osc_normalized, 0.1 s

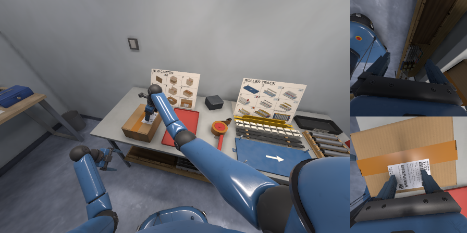R 697 65 128, 14 28 -95, 89 -45 0, 66. L 476 293 -13, 17 -41 -90, 91 -29 30, 94. Base. Camera 110 -13 703, 69 -12 -72, -17 -99 0

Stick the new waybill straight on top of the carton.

[0.002, 0.000, -0.024, 0.000, 0.000, 0.000, -0.40, 0.000, 0.000, 0.000, 0.000, 0.000, 0.000, -0.99, 0.000, 0.000, 0.000]
